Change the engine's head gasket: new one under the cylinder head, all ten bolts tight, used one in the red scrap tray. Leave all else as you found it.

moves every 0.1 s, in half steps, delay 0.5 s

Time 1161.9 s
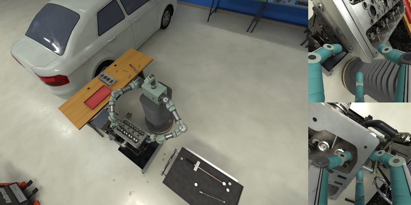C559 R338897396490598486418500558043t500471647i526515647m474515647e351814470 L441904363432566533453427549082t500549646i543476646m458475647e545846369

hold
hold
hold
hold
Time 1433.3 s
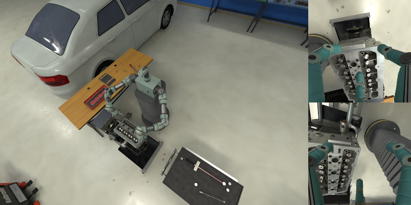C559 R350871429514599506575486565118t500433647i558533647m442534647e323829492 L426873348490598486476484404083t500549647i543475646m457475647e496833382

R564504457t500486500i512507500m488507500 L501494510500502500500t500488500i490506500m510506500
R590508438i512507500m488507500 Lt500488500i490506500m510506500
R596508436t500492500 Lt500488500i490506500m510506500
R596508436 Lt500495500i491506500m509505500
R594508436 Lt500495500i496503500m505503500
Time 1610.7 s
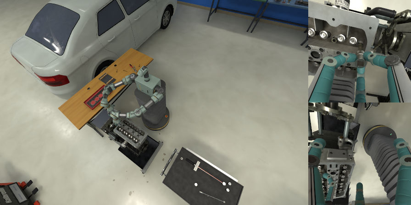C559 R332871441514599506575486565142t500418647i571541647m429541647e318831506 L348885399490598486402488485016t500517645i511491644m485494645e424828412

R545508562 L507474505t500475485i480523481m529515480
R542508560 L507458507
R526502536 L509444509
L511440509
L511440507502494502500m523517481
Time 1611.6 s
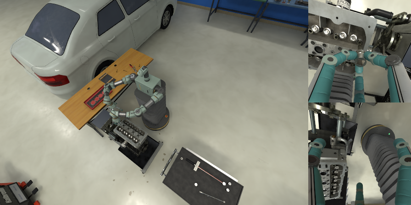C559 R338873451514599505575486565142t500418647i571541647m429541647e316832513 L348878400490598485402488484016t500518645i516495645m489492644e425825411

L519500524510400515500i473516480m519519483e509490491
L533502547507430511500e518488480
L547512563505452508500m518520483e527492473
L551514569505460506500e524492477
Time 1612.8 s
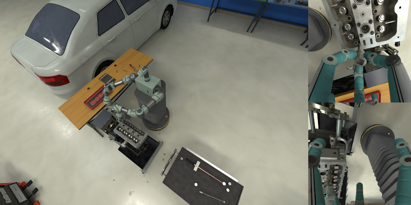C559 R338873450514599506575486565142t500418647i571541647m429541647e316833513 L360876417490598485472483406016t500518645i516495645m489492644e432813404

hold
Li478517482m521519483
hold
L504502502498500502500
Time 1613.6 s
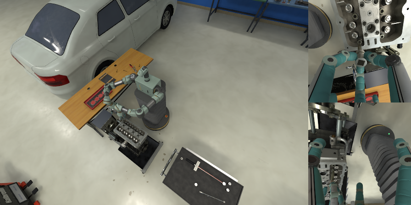C559 R338873450514599506575486565142t500418647i571541647m429541647e316833513 L360877418491599486475484404016t500518645i513493644m486494645e433813404

Lt500473484i478518482m522519482
hold
hold
L502496500502500504500
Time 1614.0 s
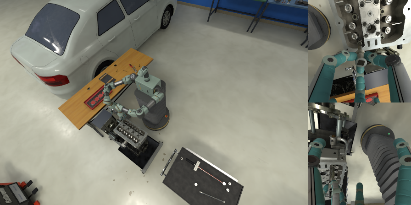C559 R338873450514599506575486565142t500418647i571541647m429541647e316833513 L361880418489598483475481405016t500518645i513493644m486494645e433814403

L504496500503500506500
L504496498503500506500
hold
Li479518483m521518483
hold
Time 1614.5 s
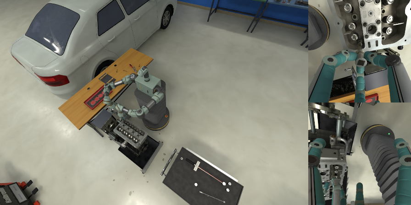C559 R338873450514599506575486565142t500418647i571541647m429541647e316833513 L361881418489598483476480405016t500518645i513493644m486494645e433816403

hold
hold
L504500504
L504502504502502500500
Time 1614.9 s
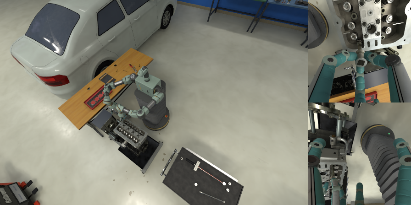C559 R338873450514599506575486565142t500418647i571541647m429541647e316833513 L361881418486598484476481405016t500518645i513493644m486494645e434816402

L504504504
L502504500500506500500
L502502500498512498500
L504502500498520498500
L504500502498526496500i480519483
L504500500498528496500
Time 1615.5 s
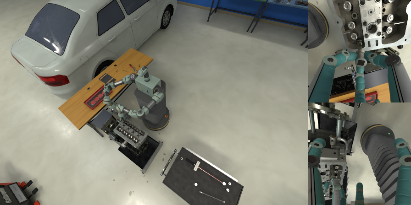C559 R338873450514599506575486565142t500418647i571541647m429541647e316833513 L361882418486598485475482405016t500518645i513493644m486494645e434817402

L504500500498530496500
L504500500498528496500
L504502500498528496500
L504502500498528496500
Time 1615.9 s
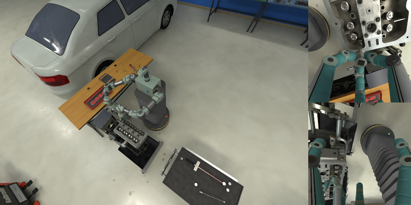C559 R338873450514599506575486565142t500418647i571541647m429541647e316833513 L361882418486598485466481408016t500518645i513493644m486494645e435818402

L504502500498530496500
L504502498496530496500
L504502498496528496500
L504502498498528496500
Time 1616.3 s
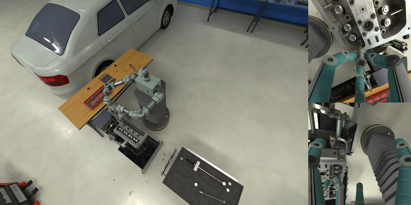C559 R338873450514599506575486565142t500418647i571541647m429541647e316833513 L361882418486598486452481414016t500518645i513493644m486494645e435820401

L504504500498524496500
L504506500498520496500
hold
L504506500500506498500
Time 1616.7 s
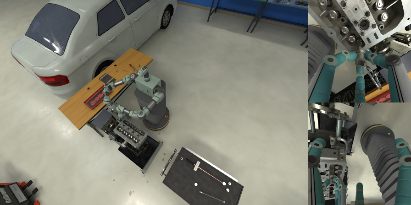C559 R338873450514599506575486565142t500418647i571541647m429541647e316833513 L361883418486598487437480425016t500518645i513493644m486494645e435821401

hold
Lt500472483i480520484
hold
hold
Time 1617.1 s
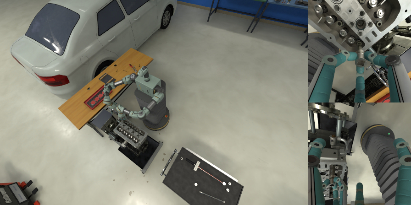C559 R338873450514599506575486565142t500418647i571541647m429541647e316833513 L361883418486598487427481435016t500518645i513493644m486494645e435822401

L504502500
L504498502
L504494502
L504490502500498500500
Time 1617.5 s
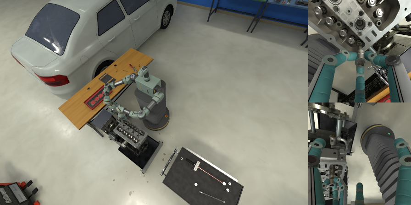C559 R338873450514599506575486565142t500418647i571541647m429541647e316833513 L361883418486598487426481436016t500518645i513493644m486494645e435822401

L504490502502488502500
L504490504502474504500t500473483i480519484m520518484
L504494504503464506500
L502494504503462506500
L502496502505462506500
L502496502505462506500
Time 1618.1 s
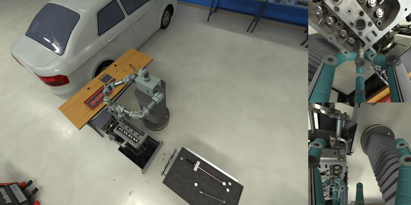C559 R338873450514599506575486565142t500418647i571541647m429541647e316833513 L361882418487598487426481435016t500518645i514493645m487494645e435822401

L502498502505460506500
L502496502503460506500
L502496502503462506500
L502496502503464506500
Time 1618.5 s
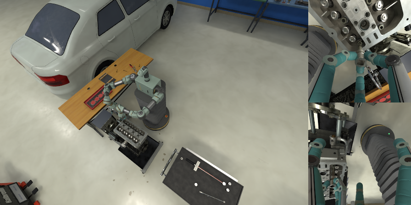C559 R338873450514599506575486565142t500418647i571541647m429541647e316833513 L361881418486598486443481420017t500518645i514493645m486494645e435819401

L504496502503474506500
Li481519484m519518485
L504496500
hold
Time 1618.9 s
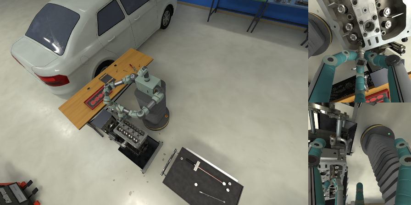C559 R338873450514599506575486565142t500418647i571541647m429541647e316833513 L361882418487598485462481409017t500518645i514493645m486494645e435818402

hold
L502498500502500498500
L500500500502500496500
L500502500502502496500
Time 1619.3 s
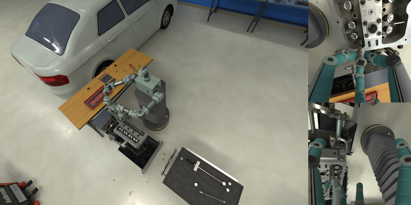C559 R338873450514599506575486565142t500418647i571541647m429541647e316833513 L361881418486598485476482405017t500518645i514493645m486494645e435816402

L502502500500506498500
L504502500498514498500
L504500498498520498500
L506500499498526496500
L504502500498528496500
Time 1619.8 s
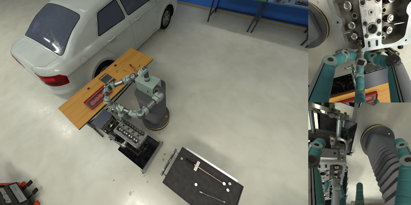C559 R338873450514599506575486565142t500418647i571541647m429541647e316833513 L360882418487598485476483405017t500518645i514493645m486494645e434817402

L504502502496528496500
L502502502496528496500
L502502502498528496500
L502502500497530494500
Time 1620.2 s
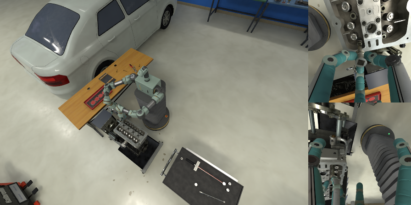C559 R338873450514599506575486565142t500418647i571541647m429541647e316833513 L360882418488598486468482407017t500518645i514493645m486494645e434818402

L502502500497530494500
L504502500497530494500
L504502500498528496500
L506504497498528496500
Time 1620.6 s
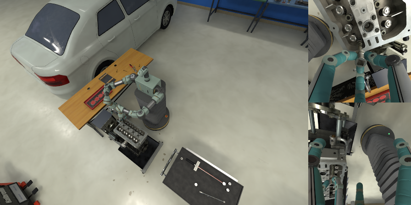C559 R338873450514599506575486565142t500418647i571541647m429541647e316833513 L360882418487598486454481413017t500518645i514493645m486494645e434819402

L504506498498524496500
L504506500498520496500
L504506500498512498500
Lt500472482i481520483
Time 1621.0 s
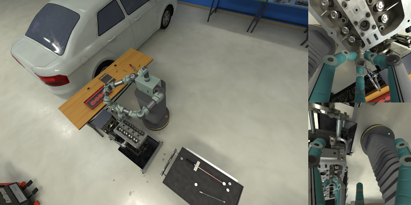C559 R338873450514599506575486565142t500418647i571541647m429541647e316833513 L360882418488598486439482423017t500518645i514493645m486494645e434820402

L504506500
hold
Lt500471482m520519484
Lt500471481i480521483m520519483
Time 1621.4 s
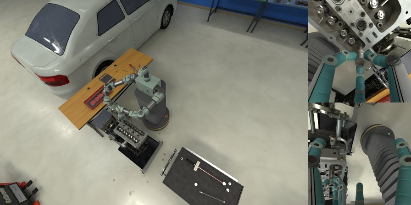C559 R338873450514599506575486565142t500418647i571541647m429541647e316833513 L361882418488598487427482434016t500518645i514493645m486494645e434822402

L504502500
L504498502
L504492502
L504490504500498500500
L504490504502488502500
L504492504502476504500
L502494502503464506500
L502494502503460506500
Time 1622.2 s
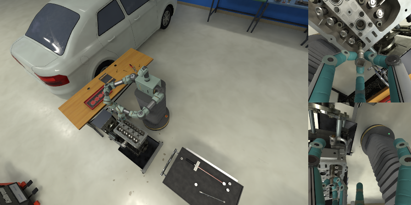C559 R338873450514599506575486565142t500418647i571541647m429541647e316833513 L361882418488598486426482435016t500518645i514494645m486494645e434822402

L500496502505460506500
L502496502505462506500
L502496500505462506500
L502496502505462506500
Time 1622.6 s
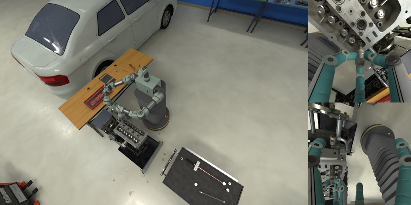C559 R338873450514599506575486565142t500418647i571541647m429541647e316833513 L361882418488598487430482431016t500518645i514494645m486494645e434820402

L502496502505462506500
L502496504503464506500
L504496502502474504500
hold
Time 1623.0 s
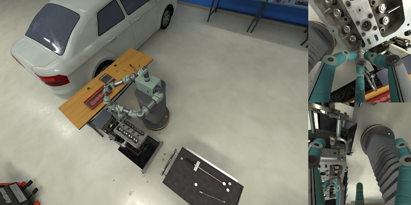C559 R338873450514599506575486565142t500418647i571541647m429541647e316833513 L360882418488598486449482416016t500518645i514494645m486494645e434818402

L504496500500496502500
hold
hold
L504498500
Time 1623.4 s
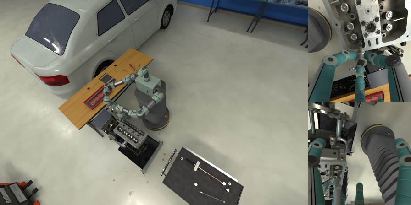C559 R338873450514599506575486565142t500418647i571541647m429541647e316833513 L360881418488598485472483406016t500518645i514494645m486494645e433816403

hold
L504502500500502502500
L504502500500506500500m519520484
L504502500500514500500
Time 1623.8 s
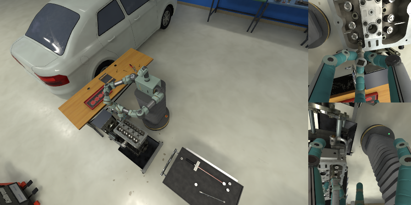C559 R338873450514599506575486565142t500418647i571541647m429541647e316833513 L360881418488598485476483405016t500518645i514494645m486494645e434816402

L504500500498522498500
L504500500498526496500
L506500499496528496500
L504500502498528496500
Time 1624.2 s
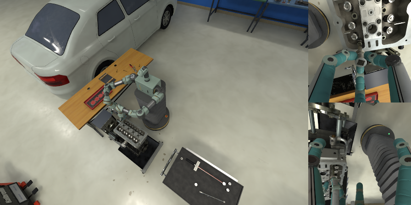C559 R338873450514599506575486565142t500418647i571541647m429541647e316833513 L360882418487598485475483405016t500518645i514494645m486494645e434816402

L504500504498528496500
L502500502498528496500
L500498502496528496500
L502496500496528496500
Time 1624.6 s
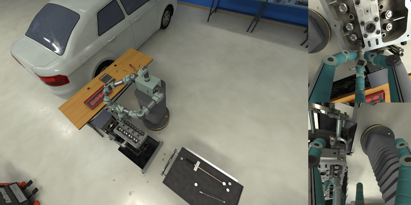C559 R338873450514599506575486565142t500418647i571541647m429541647e316833513 L361882418487598486463482409017t500518645i514494645m486494645e434818402

L502496500498528496500
L504496498498528496500
L504498496498528496500
L504498498496526496500
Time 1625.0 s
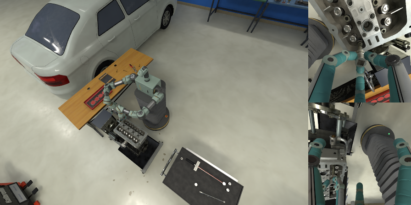C559 R338873450514599506575486565142t500418647i571541647m429541647e316833513 L361883418487598487448482417017t500518645i514494645m486494645e435820402

L504500500498520498500
L504500502498512498500
hold
L504498502500502500500
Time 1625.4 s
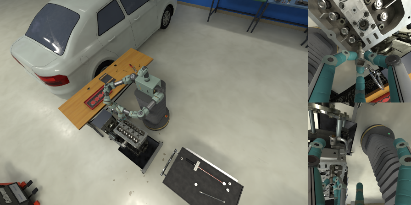C559 R338873450514599506575486565142t500418647i571541647m429541647e316833513 L360883417487598487433482428017t500518645i514494645m486494645e435821402

hold
hold
L502498502500502500500t500477487i483513489m515515489
L502500500t500492496i495506497m505505497
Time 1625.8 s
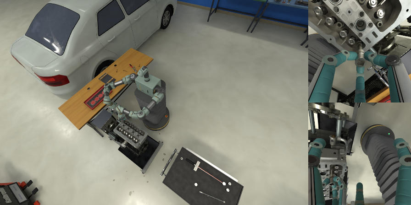C559 R338873450514599506575486565142t500418647i571541647m429541647e316833513 L361884417488598487426482435017t500518645i514494645m486494645e435822402

L502502500500504500500t500501500i501500500m499500500
Lt500502500i502500500m499499500
Lt500503500i503499500m498499500
Lt500503500i504499500m497498500
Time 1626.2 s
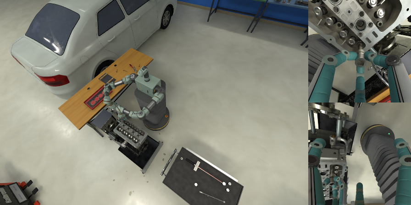C559 R338873450514599506575486565142t500418647i571541647m429541647e316833513 L361884417488598487426482435017t500518645i514494645m486494645e435822402

Lt500510500i510494500m489493500
L504492502t500507501i509494501m491493501
L507468505
R510498499 L515444507500498500500i503497501
